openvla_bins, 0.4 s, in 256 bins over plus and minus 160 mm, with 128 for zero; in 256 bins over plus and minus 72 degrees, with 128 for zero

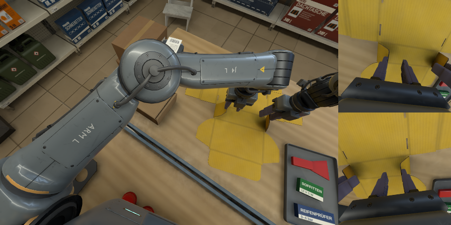R 418 11 559, -12 33 94, 95 31 1, 38. L 277 -26 576, 12 39 91, 95 23 -22, 39. Base. Camera 1466, 0 -36 -93

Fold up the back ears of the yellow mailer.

115 133 151 130 122 131 107 141 140 148 126 134 126 108 128 128 128
